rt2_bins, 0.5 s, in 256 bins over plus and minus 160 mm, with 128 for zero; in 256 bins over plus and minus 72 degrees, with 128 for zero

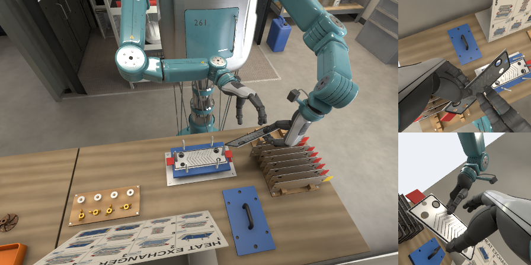R 482 64 241, 70 13 -71, 63 36 69, 88, tips 15 -5 124, 24 98 125, 6 99 125. L 526 109 226, -62 -43 -66, -72 -3 70, 0, tips 15 -42 124, 23 -57 125, 6 -54 124. Base. Camera 885 -176 733, -61 11 -79, 16 99 2

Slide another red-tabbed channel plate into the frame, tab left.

0 140 130 116 132 128 130 23 128 128 128 128 128 128 128 128 128 128 128 128 128 128 128 255 128 128 128 128 128 128 128 128 128 128 128 128
